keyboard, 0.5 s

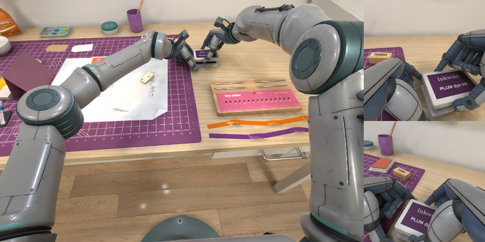R 86 401 627, -50 87 -3, -7 -1 100, 34, tips 14 8 123, 13 83 123, 7 33 70, -8 29 64, -17 31 57. L 49 428 624, 67 74 6, 8 0 -100, 56, tips 15 4 122, 16 -97 120, 6 -36 86, -9 -31 78, -18 -32 70. Camera 1192, 0 81 59, 100 0 0

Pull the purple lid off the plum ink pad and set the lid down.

R> d8 r11 x15 thumb -2 0 0 index 0 -1 -1 L> r2 x1
